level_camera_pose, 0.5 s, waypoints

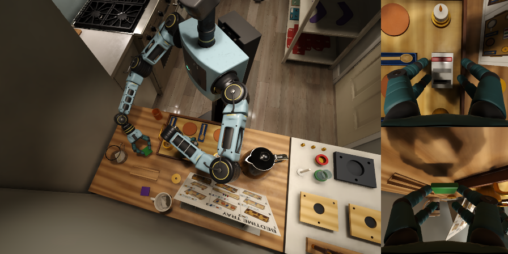R -352 973 285, 44 69 -57, 78 1 62, 44, tips 19 -30 131, 19 30 131, -19 23 130, -19 -22 130. L -76 948 265, 39 92 -11, -26 0 -97, 59, tips 19 38 131, 19 -37 131, -19 -34 131, -19 34 131. Base. Camera 1035, -8 92 39, 100 9 0
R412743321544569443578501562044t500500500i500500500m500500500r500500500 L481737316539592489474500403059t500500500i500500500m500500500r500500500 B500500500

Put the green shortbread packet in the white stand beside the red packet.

R430720321550573454561507579029t500506499i500492498 L478708297539592490474500403062t500502500i500498500m500496500r500504500
